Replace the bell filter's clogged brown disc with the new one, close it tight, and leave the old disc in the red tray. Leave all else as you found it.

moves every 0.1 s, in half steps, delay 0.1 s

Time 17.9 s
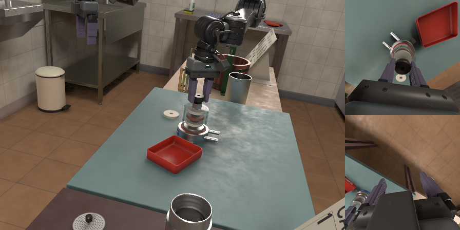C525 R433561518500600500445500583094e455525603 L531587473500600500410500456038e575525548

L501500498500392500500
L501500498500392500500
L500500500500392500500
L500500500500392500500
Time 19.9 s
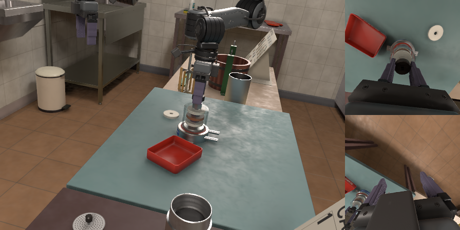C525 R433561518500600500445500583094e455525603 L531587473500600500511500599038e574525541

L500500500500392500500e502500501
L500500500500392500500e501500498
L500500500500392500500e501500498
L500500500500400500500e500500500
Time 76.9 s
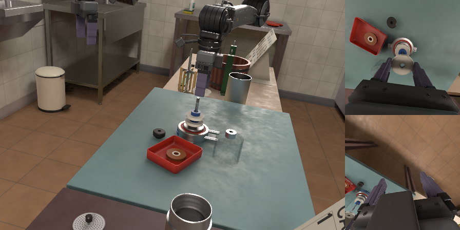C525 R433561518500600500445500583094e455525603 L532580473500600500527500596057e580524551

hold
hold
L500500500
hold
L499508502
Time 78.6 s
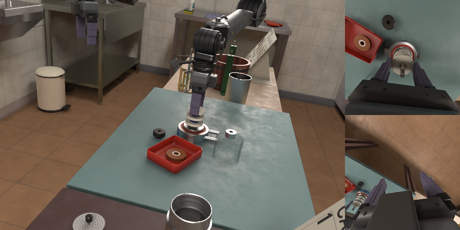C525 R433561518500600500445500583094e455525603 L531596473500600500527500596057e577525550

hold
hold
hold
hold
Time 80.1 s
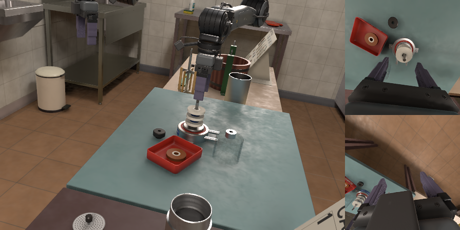C525 R433561518500600500445500583094e455525603 L534580470500600500527500596072e579525549

L560502426e473504464
L562514425e480502456
L560526426e484500451
L553536432
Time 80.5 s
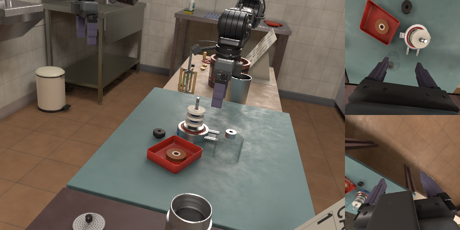C525 R433561518500600500445500583094e455525603 L546580455500600500527500596072e572525541

L539546453
L523550472
L510542491
L503526497
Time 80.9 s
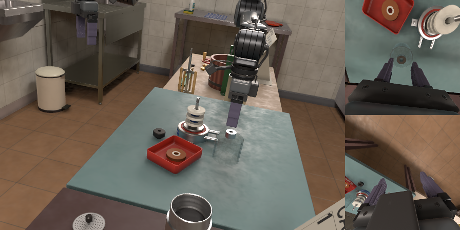C525 R433561518500600500445500583094e455525603 L555590444500600500527500596048e571525532

L500512500
L500504500
hold
hold
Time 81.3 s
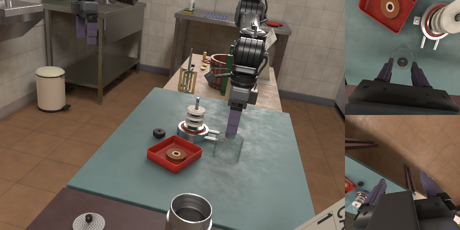C525 R433561518500600500445500583094e455525603 L555594444500600500527500596048e572525531

L500510500
L498520499
L498522499
L500520500499500502500
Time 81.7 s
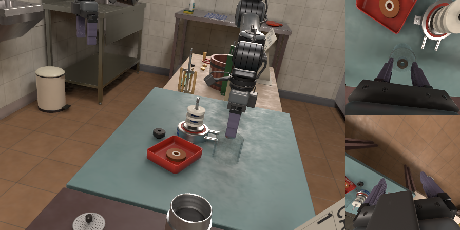C525 R433561518500600500445500583094e455525603 L555597444501600500527500596048e572525531

L500512500
hold
hold
L500500500500500500460
L500500500500500500460
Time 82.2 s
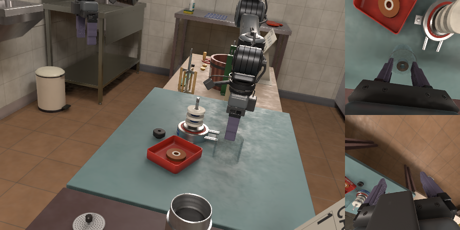C525 R433561518500600500445500583094e455525603 L555599444500600500527500596048e571525531

L500500500500500500460
hold
hold
L500500500500500500460
hold
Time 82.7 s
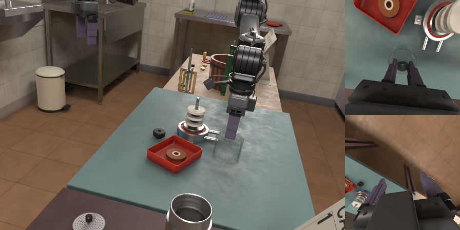C525 R433561518500600500445500583094e455525603 L555599443500600500527500596029e571525531

hold
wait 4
L500486500
L500466500
L497440503
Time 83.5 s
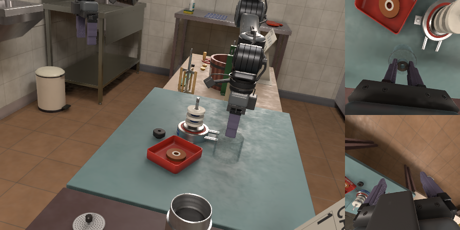C525 R433561518500600500445500583094e455525603 L555596443500600499527501596029e571525531

L495416509
L487404519
L476402530
L465408542e508502524
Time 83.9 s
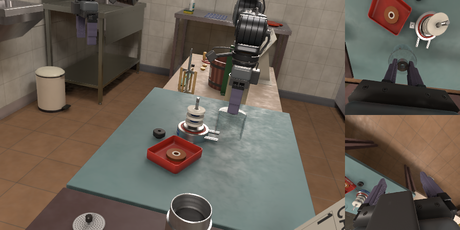C525 R433561518500600500445500583094e455525603 L553578446500600499527501596029e570525535

L456420554
L447438568
L440454576
L439478578
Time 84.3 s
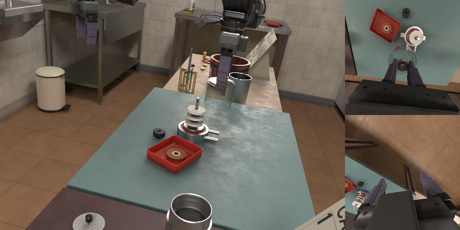C525 R433561518500600500445500583094e455525603 L542561459500600499527501596029e573525542

L444498571
L460512551
L479520526
L492514510
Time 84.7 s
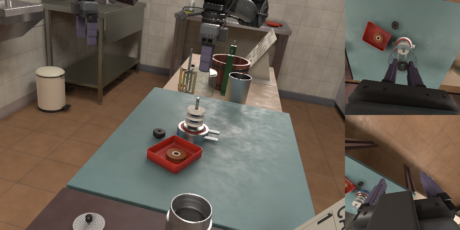C525 R433561518500600500445500583094e455525603 L532561472500600500527500596029e578525548

hold
hold
hold
L500514500
L500532500
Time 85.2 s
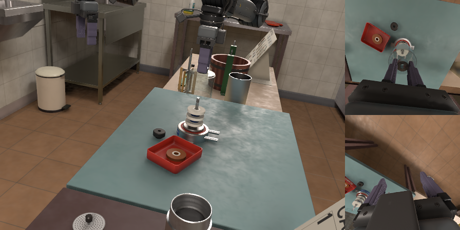C525 R433561518500600500445500583094e455525603 L531562473500600500527500596029e578525549

L500552500
L500566500
L500568500500500500500
L500562500
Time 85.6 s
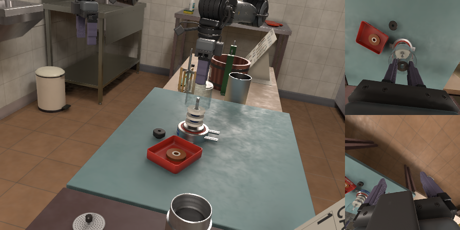C525 R433561518500600500445500583094e455525603 L531573473500600500527500596029e579525550

L500544500
L500528500
L501528498
L501536498
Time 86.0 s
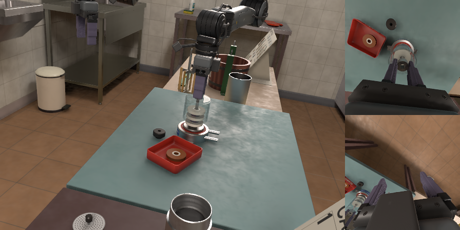C525 R433561518500600500445500583094e455525603 L531584473500600500527500596029e578525551

L500534500
L500524500
L500512500
hold
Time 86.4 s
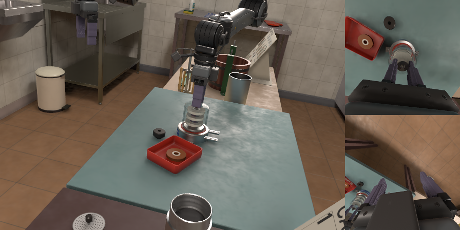C525 R433561518500600500445500583094e455525603 L531591473500600500527500596029e578525550

hold
hold
L500500500500500500515
hold
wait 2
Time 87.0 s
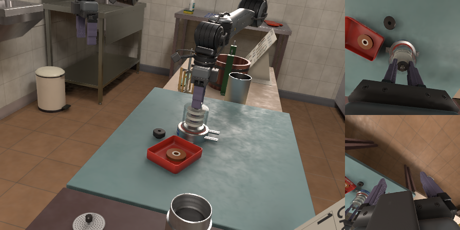C525 R433561518500600500445500583094e455525603 L531591473500600500527500596029e578525550

hold
hold
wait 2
L500486500
L500470500
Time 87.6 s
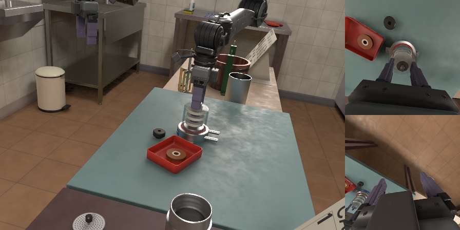C525 R433561518500600500445500583094e455525603 L531591473500600500527500596044e578525550

L494454498
L484448496500498500514
L456468486500494500500
L429500478501490498500
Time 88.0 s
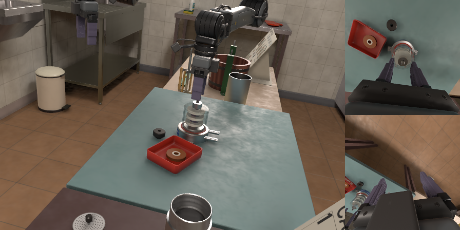C525 R433561518500600500445500583094e455525603 L530582473500600500527501596044e578525549

L415530475500488500500
L415554475500488500500
L429574480502488501500
L442586483499490502500
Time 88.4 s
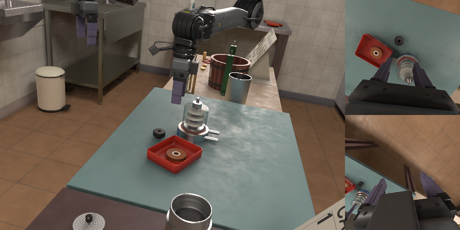C525 R433561518500600500445500583094e455525603 L513588467500600500518500598058e570525537

L463586490499490502500e461492473
L482576496500492500500
L497556497499494502500
L500536500499498502500
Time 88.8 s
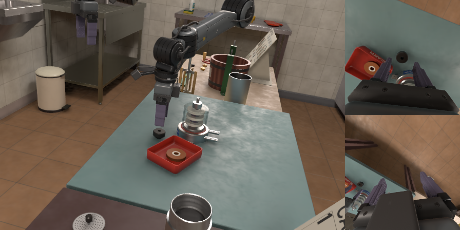C525 R433561518500600500445500583094e455525603 L504606465501600501511499599058e560524530

L499518502
hold
hold
hold
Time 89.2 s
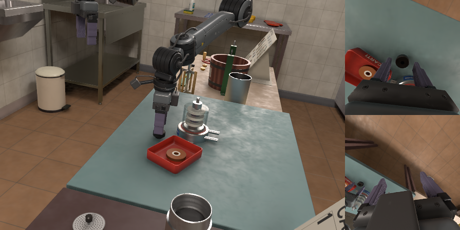C525 R433561518500600500445500583094e455525603 L504611465500600500510500599058e558523529

L500514500
L500528500
L500532500
L500528500
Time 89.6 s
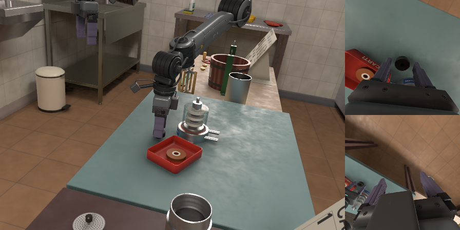C525 R433561518500600500445500583094e455525603 L504615465500600500510500599058e557523528

L500518500
hold
hold
L500500500498500499460
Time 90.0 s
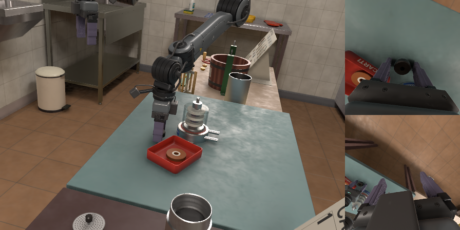C525 R433561518500600500445500583094e455525603 L504618465500600500510500599058e556522527

L500500500500500500460
L500500500500500500460
hold
L500500500500500500460
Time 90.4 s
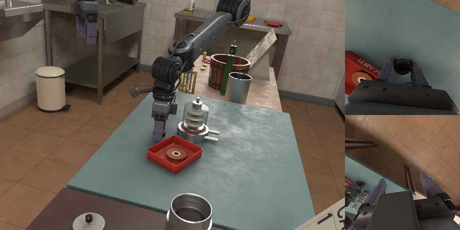C525 R433561518500600500445500583094e455525603 L504618465500600500510500599040e556522527

L500500500500500500490
L500500500500500500490
L500500500500500500490
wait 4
L500488500
L502472501500496500500
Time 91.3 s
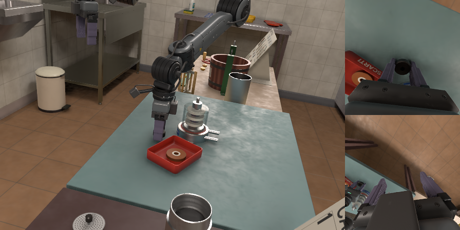C525 R433561518500600500445500583094e455525603 L504618465500600500510500599039e556522527

L504448500500474500500
L506426500500452500500
L511412504500440500500
L521406508501434498500
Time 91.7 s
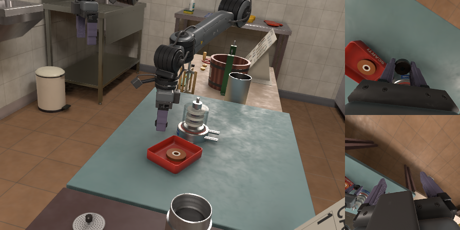C525 R433561518500600500445500583094e455525603 L505607465499600500491500600039e558524532

L534408511501432498500
L546414513501430498500
L563428519502430501500
L574444524502432501500e574502513
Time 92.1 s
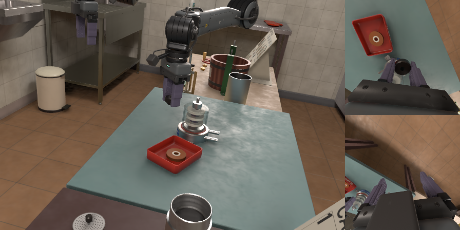C525 R433561518500600500445500583094e455525603 L512586467500600499443501582039e567525535

L580470526501436498500e569498521
L574494524501442498500e552496528
L549512516501458498500
L524520509501476498500
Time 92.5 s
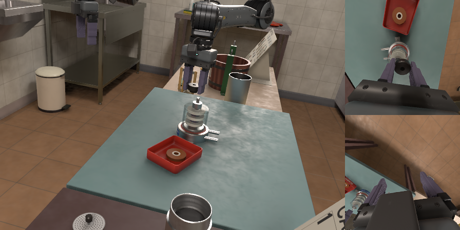C525 R433561518500600500445500583094e455524603 L528579472500600500411500546039e581525540

L508514501500488500500
hold
hold
hold
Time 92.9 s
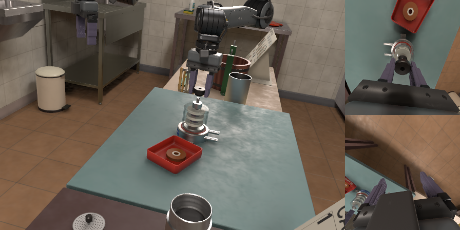C525 R433561518500600500445500583094e455525603 L531582473500600500406500535039e581525543

L500506500
L500514500
L500516500
L499514497
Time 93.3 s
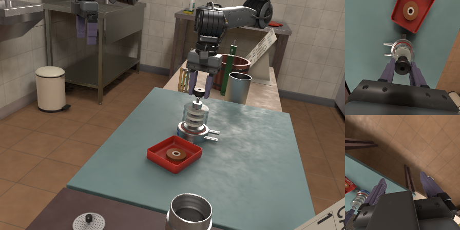C525 R433561518500600500445500583094e455525603 L531583473500600500406500535039e580525544

L500516500
L500516500
hold
hold
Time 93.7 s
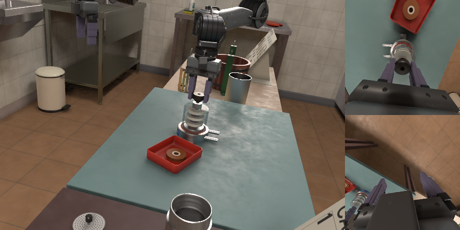C525 R433561518500600500445500583094e455525603 L531587473500600500406500535039e577525545

L500502500500546500500
L500502500500592500500
L502502501500608500500
L502502501500610500500
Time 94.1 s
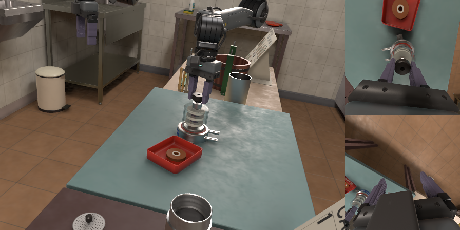C525 R433561518500600500445500583094e455525603 L531587473500600500424500565039e578525547

L502502501500610500500
L502502501500608500500
L502502501500610500500
L502502501500610500500
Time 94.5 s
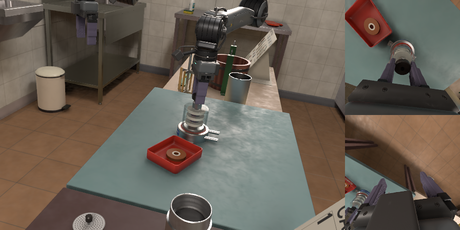C525 R433561518500600500445500583094e455525603 L531587473500600500496500600039e578524549

L502502501500610500500
L503502499500610500500
L503502499500610500500
L503502499500608500500
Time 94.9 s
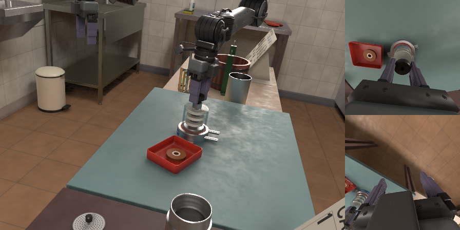C525 R433561518500600500445500583094e455525603 L531587473500600500571500570039e578524550

L503502499500608500500
L503502499500610500500
L503502499500610500500
L501502498500610500500
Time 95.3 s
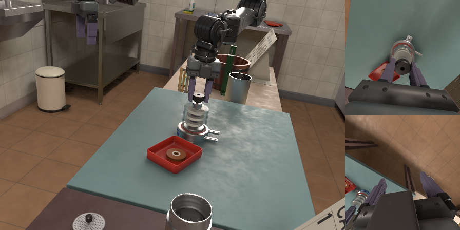C525 R433561518500600500445500583094e455525603 L531587473500600500600500495039e576525550

L501502498500610500500
L500502500500608500500
L500502500500608500500
L500502500500610500500
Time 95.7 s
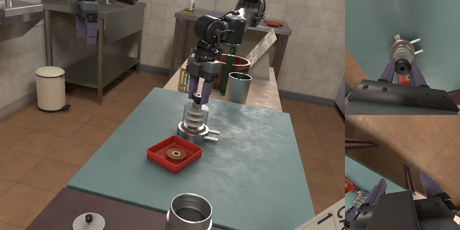C525 R433561518500600500445500583094e455525603 L531587473500600500564500423039e574525547

L500502500500610500500
L500502500500610500500
L500502500500608500500e493502485
L500502500500608500500e498502493
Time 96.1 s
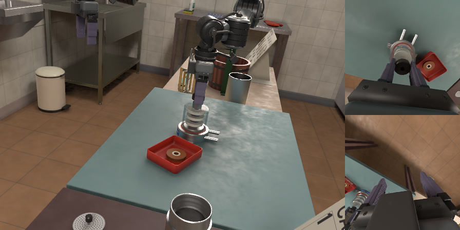C525 R433561518500600500445500583094e455525603 L531587473500600500486500401039e572525543

L500502500500610500500e501500496
L502502501500610500500e504500500
L502502501500608500500e503500499
L502502501500608500500e503500499
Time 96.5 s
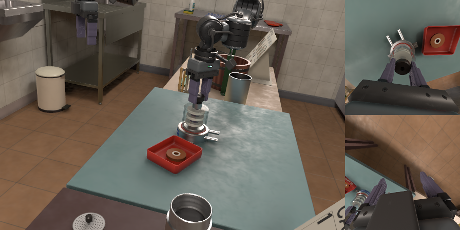C525 R433561518500600500445500583094e455525603 L531587473500600500418500443039e571525542

L502502501500608500500e503500499
L502502501500608500500e503500499
L502502501500608500500e504500501
L502502501500602500500e504500501
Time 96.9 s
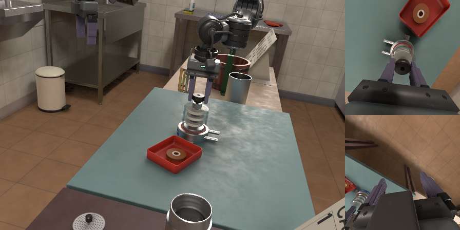C525 R433561518500600500445500583094e455525603 L531587473500600500403500522039e571525542

L502502501500562500500
L502502501500522500500
hold
hold
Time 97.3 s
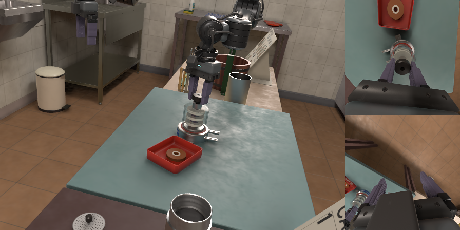C525 R433561518500600500445500583094e455525603 L531587473500600500425500566039e571525542

L502502501500498500514
hold
hold
hold
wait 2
